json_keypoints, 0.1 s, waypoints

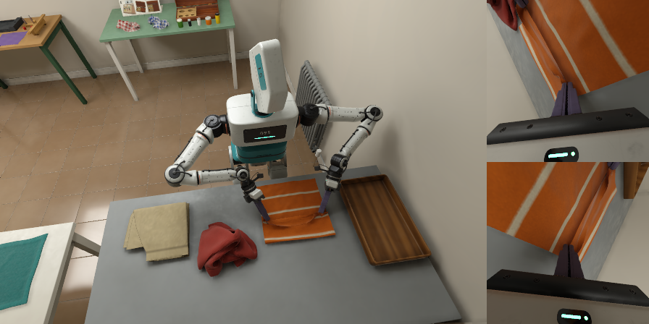R 453 -39 25, 62 37 -69, 60 35 72, 2. L 452 240 25, 62 -37 -69, -60 34 -72, 2. Base. Camera 886 -160 1143, -58 4 -82, 12 99 -4
{"right": {"points": [378.6, -82.9, 108.5, 446.3, -42.3, 17.5, 459.4, -34.7, 33.3]}, "left": {"points": [377.2, 283.6, 108.5, 445.1, 243.5, 17.4, 458.4, 236.0, 33.3]}, "base": [0.0, 0.0, 0.000]}

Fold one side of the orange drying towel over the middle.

{"right": {"points": [377.0, -82.0, 107.8, 445.4, -43.1, 16.7, 457.6, -36.2, 31.0]}, "left": {"points": [375.3, 283.6, 107.0, 444.2, 244.9, 16.1, 456.5, 238.0, 30.6]}, "base": [0.3, 0.0, 0.000]}
